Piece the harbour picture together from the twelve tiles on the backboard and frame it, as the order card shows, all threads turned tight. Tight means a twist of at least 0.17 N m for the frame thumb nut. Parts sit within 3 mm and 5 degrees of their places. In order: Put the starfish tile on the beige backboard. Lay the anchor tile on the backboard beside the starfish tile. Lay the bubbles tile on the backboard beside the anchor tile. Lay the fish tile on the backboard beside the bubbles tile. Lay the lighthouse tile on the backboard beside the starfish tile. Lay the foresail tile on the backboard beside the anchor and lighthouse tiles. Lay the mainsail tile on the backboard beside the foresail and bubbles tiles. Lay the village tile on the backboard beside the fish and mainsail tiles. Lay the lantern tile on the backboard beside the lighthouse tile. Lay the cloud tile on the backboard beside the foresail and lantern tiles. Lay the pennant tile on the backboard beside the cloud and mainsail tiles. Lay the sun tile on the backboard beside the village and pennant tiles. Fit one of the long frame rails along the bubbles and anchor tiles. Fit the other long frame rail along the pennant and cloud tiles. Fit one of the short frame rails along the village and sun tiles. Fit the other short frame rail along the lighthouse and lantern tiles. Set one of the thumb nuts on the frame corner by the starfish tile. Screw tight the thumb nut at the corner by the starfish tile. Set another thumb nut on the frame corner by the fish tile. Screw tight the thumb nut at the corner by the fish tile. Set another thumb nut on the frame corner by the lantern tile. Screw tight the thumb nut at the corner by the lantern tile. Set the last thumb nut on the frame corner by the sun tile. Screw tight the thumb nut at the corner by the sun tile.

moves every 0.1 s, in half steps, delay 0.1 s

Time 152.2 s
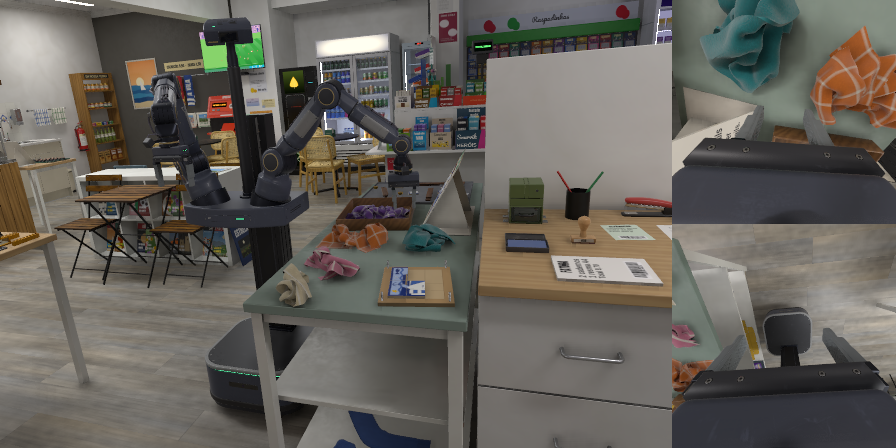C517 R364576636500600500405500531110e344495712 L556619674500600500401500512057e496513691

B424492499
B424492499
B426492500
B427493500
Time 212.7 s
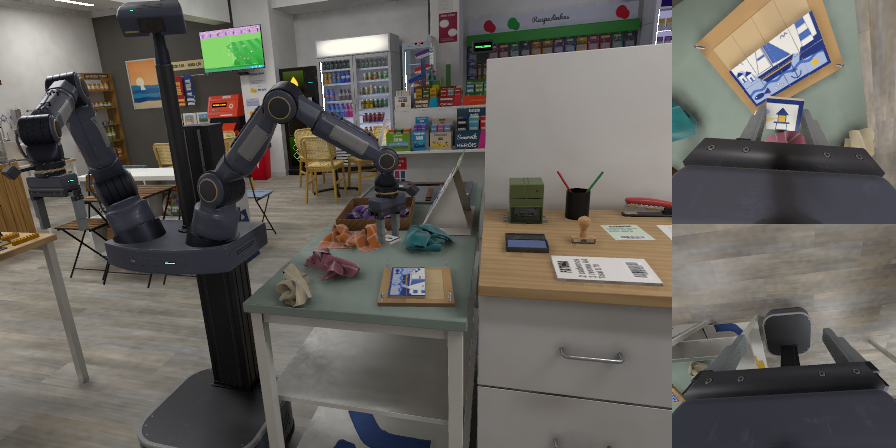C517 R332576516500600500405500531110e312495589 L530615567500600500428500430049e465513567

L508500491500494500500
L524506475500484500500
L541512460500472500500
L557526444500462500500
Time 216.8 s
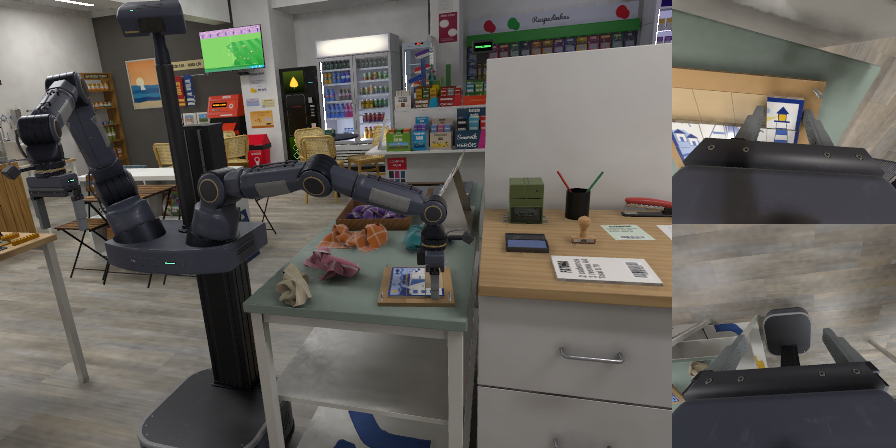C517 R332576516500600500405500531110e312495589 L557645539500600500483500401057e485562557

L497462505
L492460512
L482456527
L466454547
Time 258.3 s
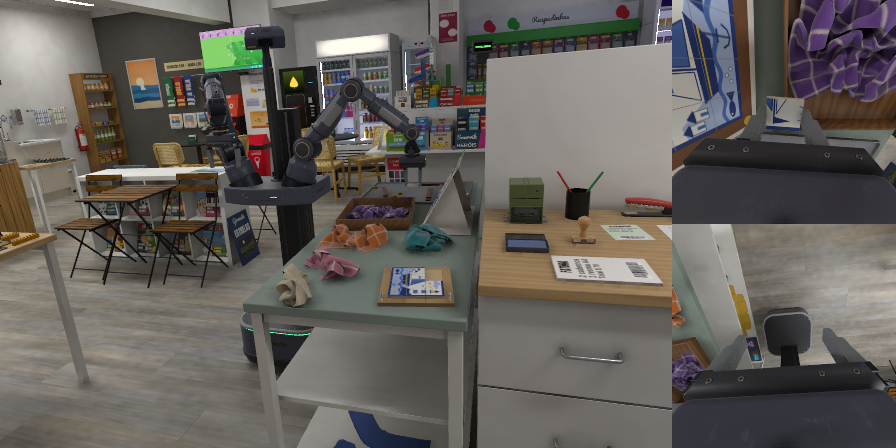C517 R383576707500600500405500531110e363495780 L576619755500600500405500530049e515511764

B576506500
B577506500
B578506500
B578507500
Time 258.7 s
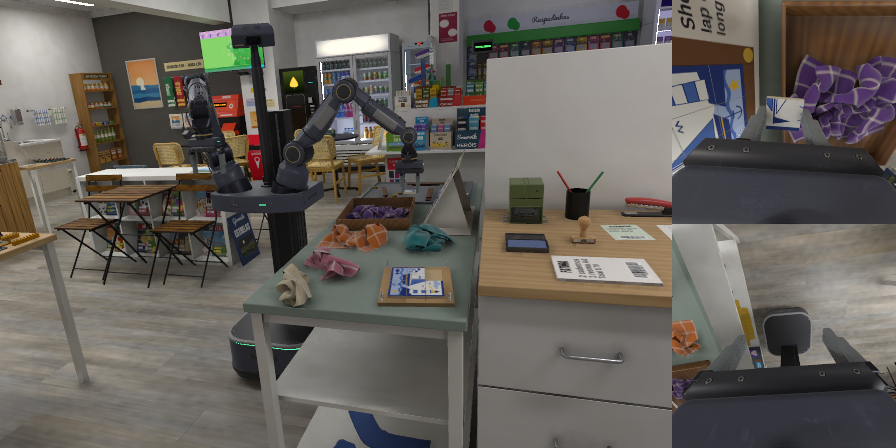C517 R374576672500600500405500531110e353495740 L567619719500600500405500530049e505511724

B576507500
B575506499
B574505500
B571505500
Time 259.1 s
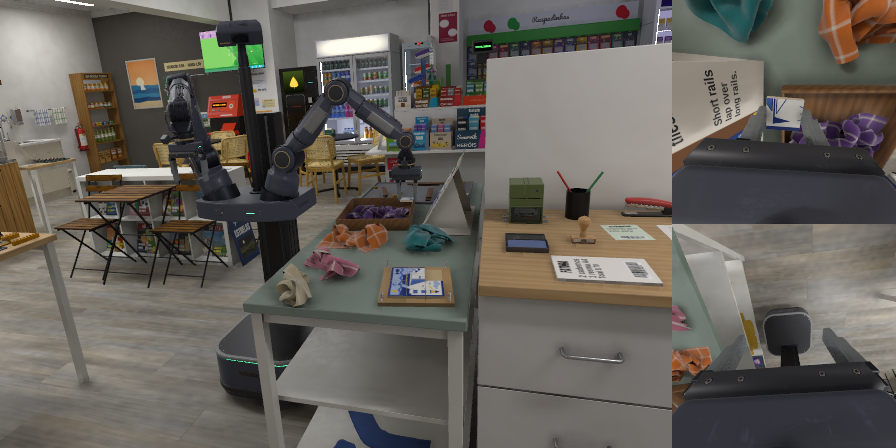C517 R367576644500600500405500532110e347495716 L561619691500600500405500530049e500511700

B570506500
B569506500
B564505500
B564505500
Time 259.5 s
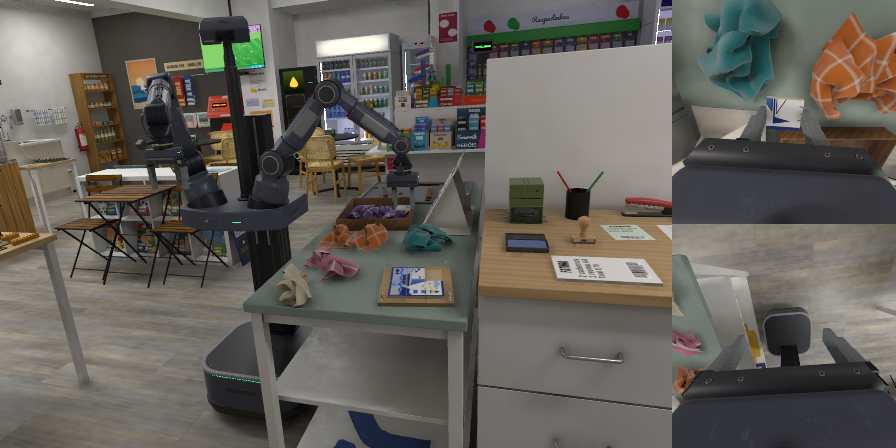C517 R360576614500600500405500532110e340495687 L553619662500600501405500530049e493511672

B559505500
B558505500
B554504500
B550504500
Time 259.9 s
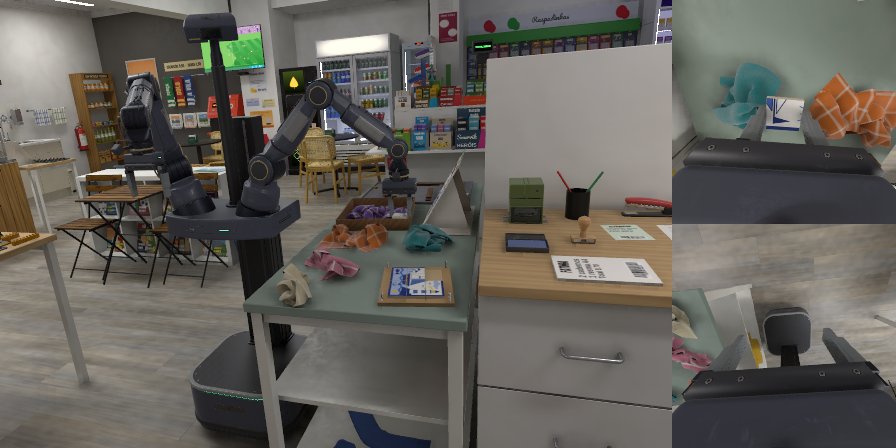C517 R354576590500600500405500532110e334495662 L547619637500600500405500530049e487511646

B546504500
B541504500
B537503500
B533503500
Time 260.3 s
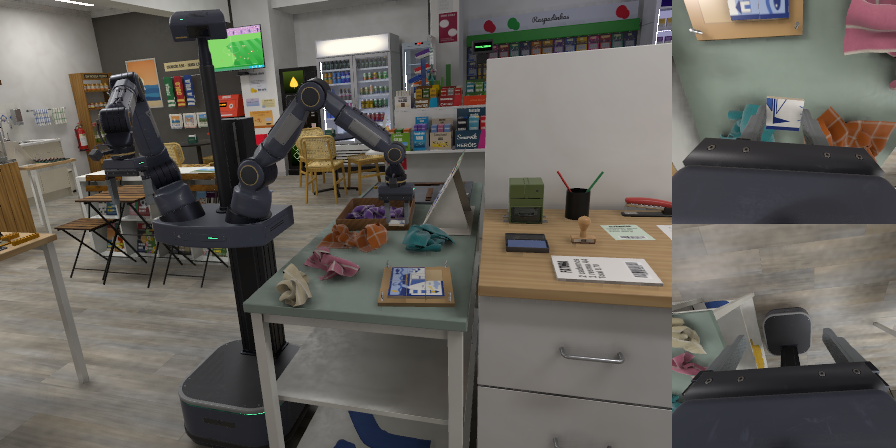C517 R349576568500600500405500532110e329495639 L542619616500600500405500530049e481511623

B528502500
B524502500
B520501500
B515501500
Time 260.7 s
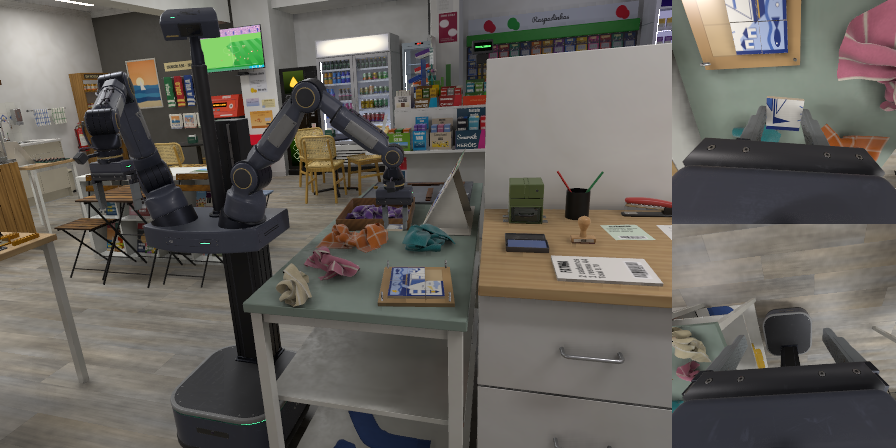C517 R346576558500600500405500532110e326495631 L539619605500600500405500530049e479511615

B510501500
B505501500
hold
hold
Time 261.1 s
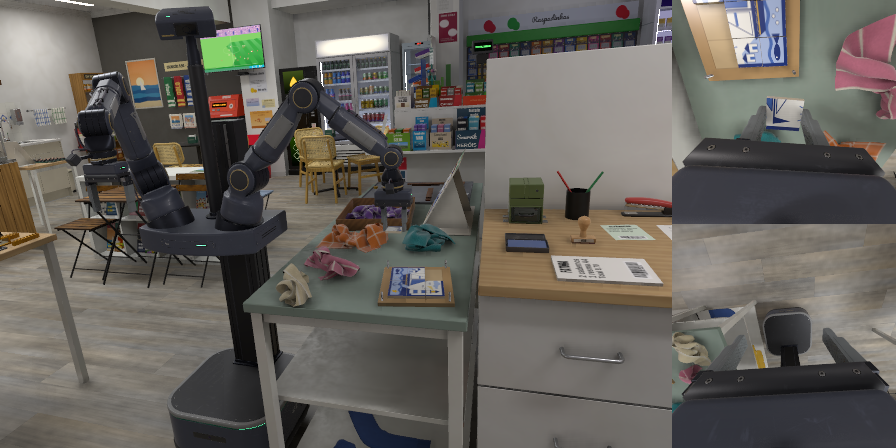C517 R345576553500600500405500532110e325495626 L538619601500600500405500530049e478511610

hold
hold
hold
hold
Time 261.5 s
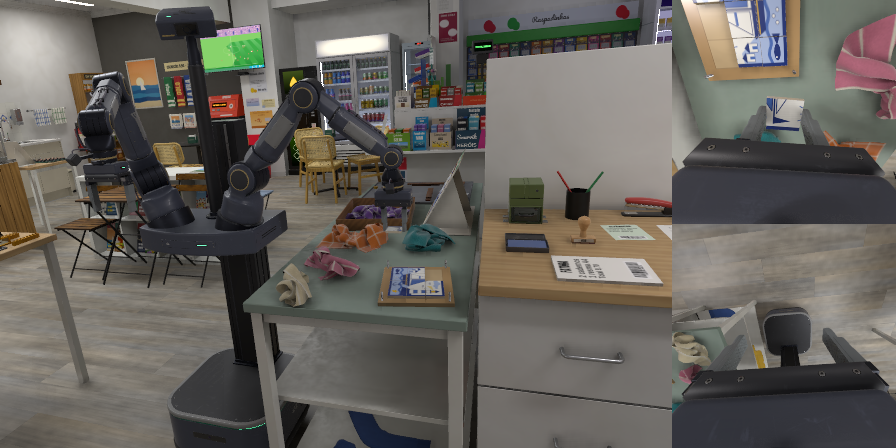C517 R345576553500600500405500532110e325495626 L538619601500600500405500530049e478511610

L499498502
L501498498500504500500
L504500493500512500500
L516504480500530500500
L527506463500548500500
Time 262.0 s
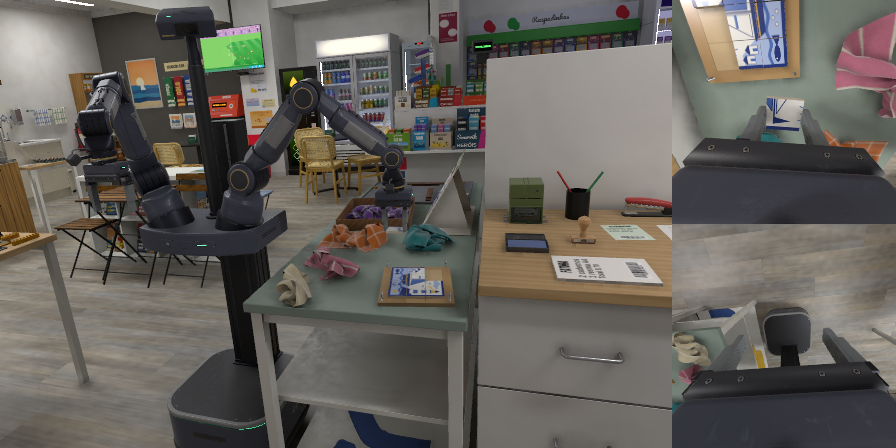C517 R345576553500600500405500532110e325495626 L539619600500600500406500533049e478512610

L539514446500566500500
L545522436498578499500
L549530434498584499500
L549534434498586499500
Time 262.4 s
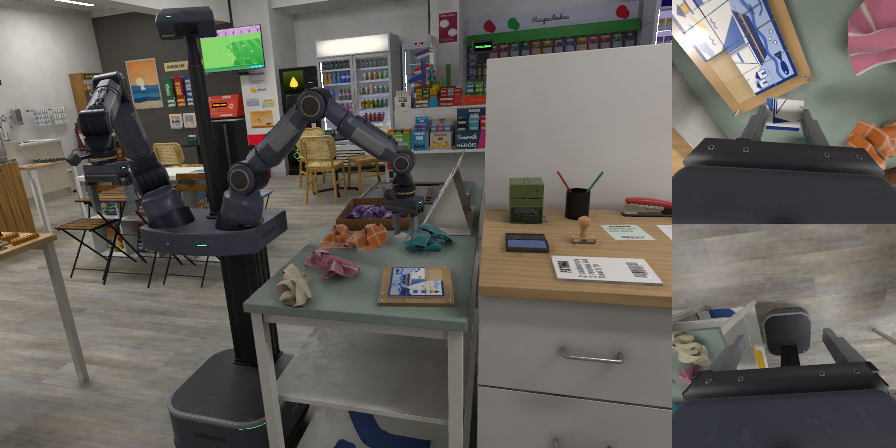C517 R345576553500600500405500532110e325495626 L548623587500600501436499577049e487523607

L550540433498586499500
L549546434500584500500
L542544444500572500500
L533540455498560499500
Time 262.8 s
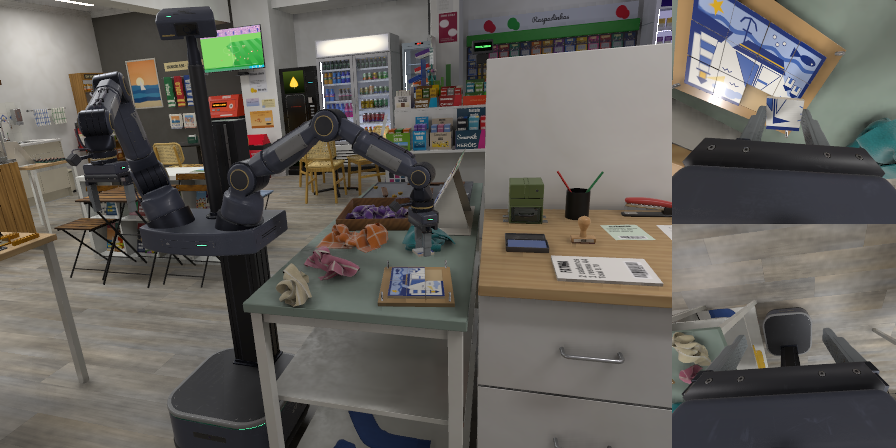C517 R345576553500600500405500532110e325495626 L558633573499600501491499600049e496541602

L522524471498540499500
L510512485498520499500
hold
hold
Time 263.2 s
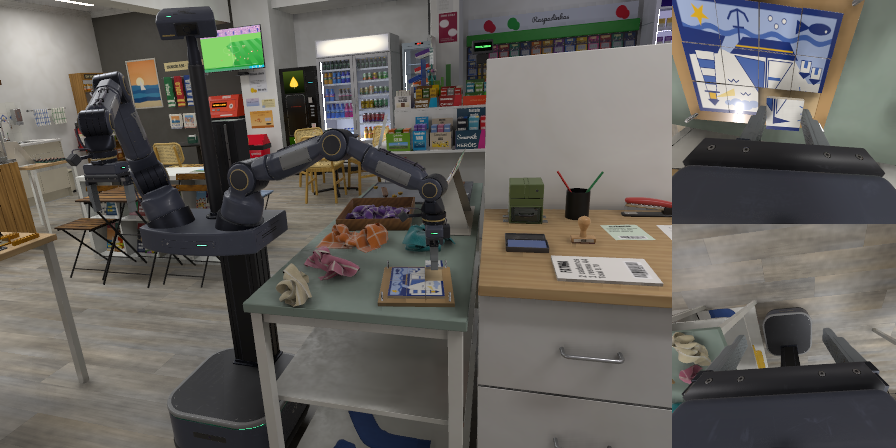C517 R345576553500600500405500532110e325495626 L563637568500600500516500599049e498548600

hold
hold
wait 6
L501500503500502500500
L501504503
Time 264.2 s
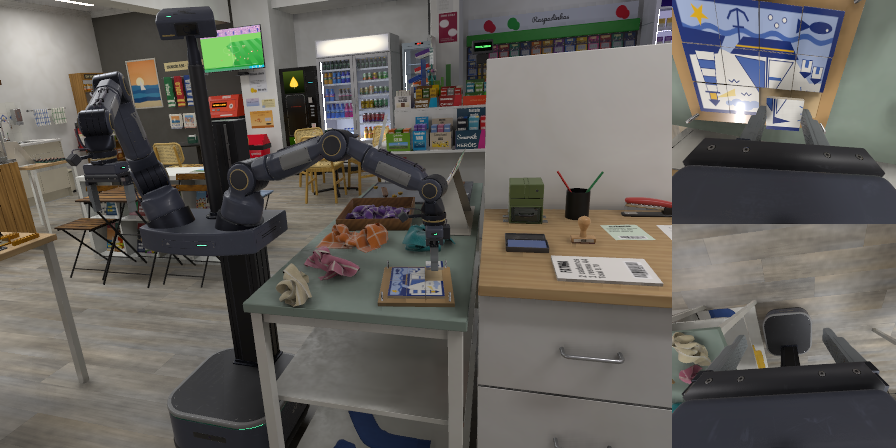C517 R345576553500600500405500532110e325495626 L563638567500600500516500599049e498548600

L499510502
L499518502
L499524502
L498526503
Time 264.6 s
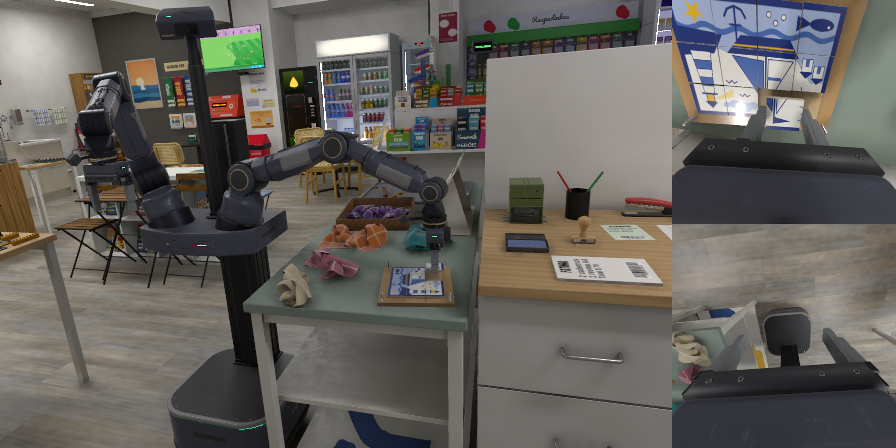C517 R345576553500600500405500532110e325495626 L563641567500600500517500599049e499551600

L496522502
L495514504
L495506504
hold
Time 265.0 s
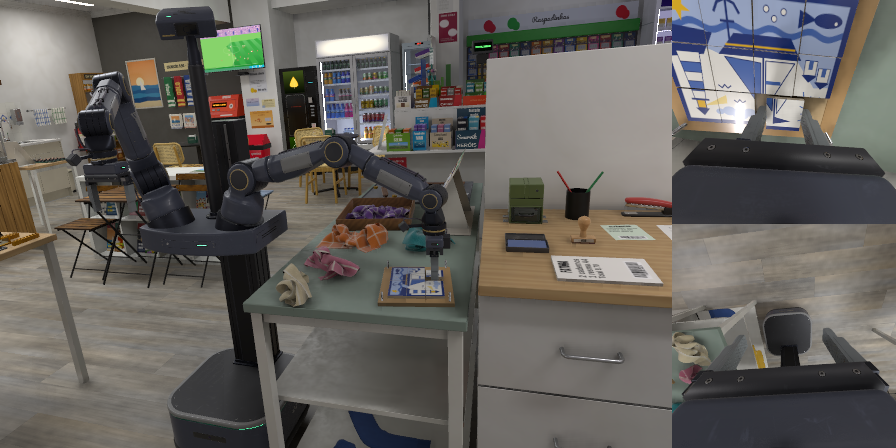C517 R345576553500600500405500532110e325495626 L563645567500600500517500599049e499553599

L496500502
hold
hold
L499498502
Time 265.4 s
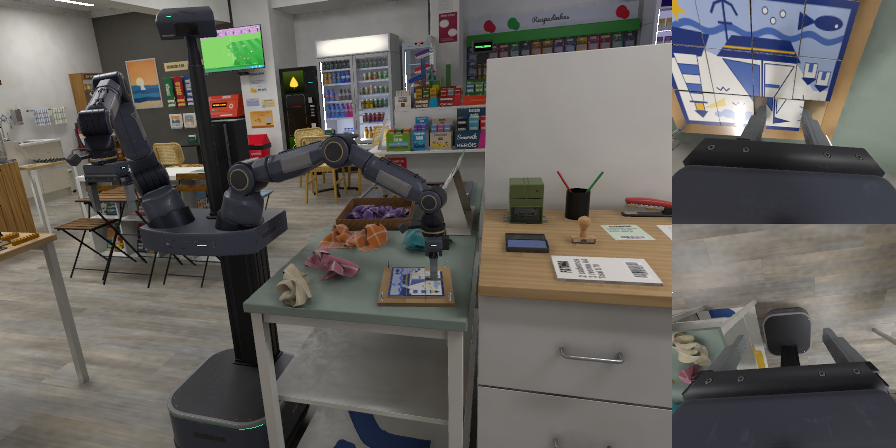C517 R345576553500600500405500532110e325495626 L562646568500600500517500599049e499553600

hold
hold
L499498502500500500510
L499498502500500500508
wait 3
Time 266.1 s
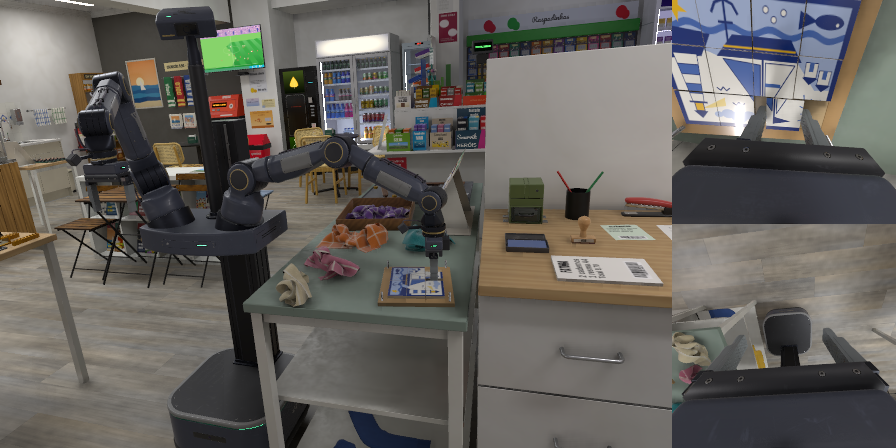C517 R345576553500600500405500532110e325495626 L562646567500600500517500599049e499553599

hold
L498496503498500499500
L498496503496500499500
L499494502489500502500
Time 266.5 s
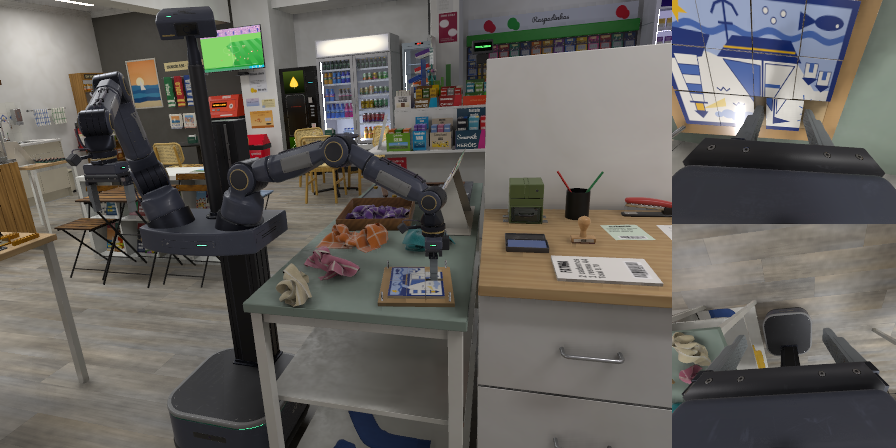C517 R345576553500600500405500532110e325495626 L562646568500600500517500599057e499553600

L499492502482500502500
L501490503479500503500
L499490502483500503500
L498494499489500502500
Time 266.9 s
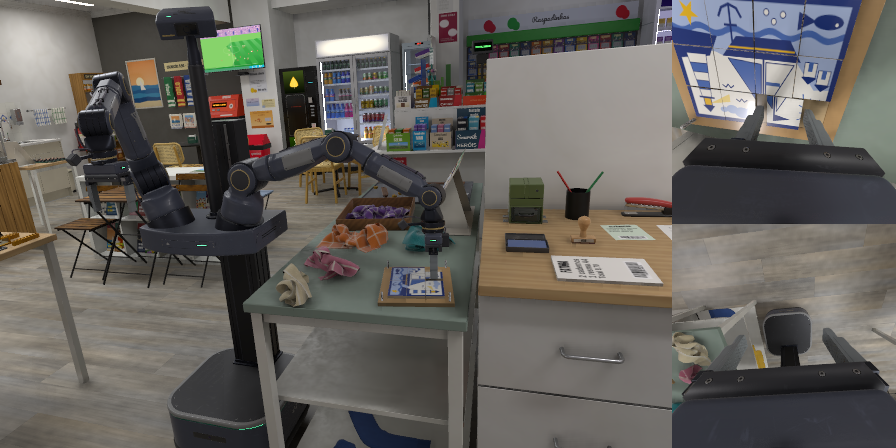C517 R345576554500600500405500532110e325495626 L562645568498599487517514598057e500550606

L498496496
L496498492
L495498487
L496498485
